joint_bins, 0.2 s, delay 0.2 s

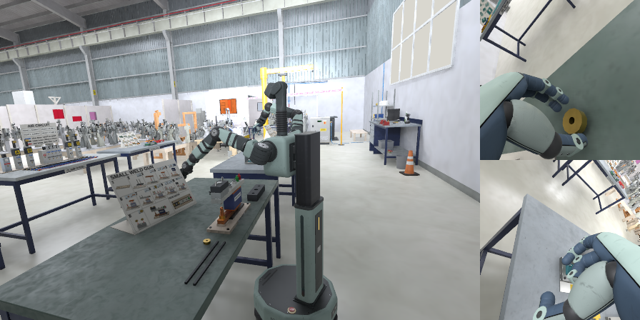R joints 159 53 44 87 75 -13 -52, 510 -409 313, 0 0 -100, 98 -20 0, 26, tips 13 13 91, 13 66 91, 5 37 62, -8 34 55. L joints 116 1 -16 76 4 -8 29, 644 352 26, 1 0 -100, -83 -56 -1, 41, tips 13 -13 104, 20 -66 106, 5 -66 105, -8 -34 56. Torso joints 720. Base. Camera -649 1307 518, 61 -77 -19, -79 -61 -6

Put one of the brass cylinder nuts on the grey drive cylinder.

128 128 128 128 128 128 128 82 128 128 128 128 128 128 128 128 128 128 128 128 128 128 128 128 128 128 128 91 128 127 128 128 131 128 128 130 128 128 128 128 128 128 128 128
